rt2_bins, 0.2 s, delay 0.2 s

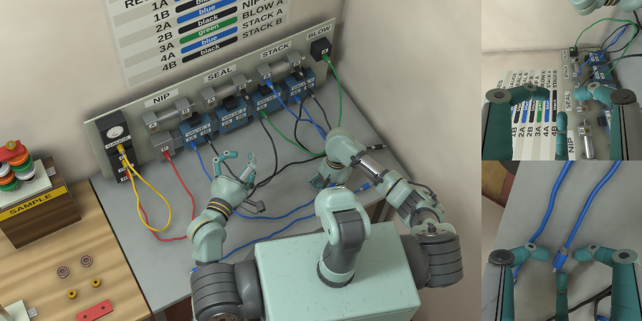R 503 -178 2, -1 0 -100, 94 35 -1, 40, tips 0 -28 133, 25 14 132, -24 14 133. L 472 85 306, 83 -56 0, -26 -38 -89, 41, tips 0 29 132, 25 -14 132, -25 -14 133. Base. Camera -386 239 1761, 50 -8 -86, -17 -99 -1

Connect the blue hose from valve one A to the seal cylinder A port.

0 128 127 127 128 128 135 240 128 132 128 123 126 128 133 126 128 128 128 128 128 128 128 182 128 128 128 128 128 128 128 128 128 128 128 128
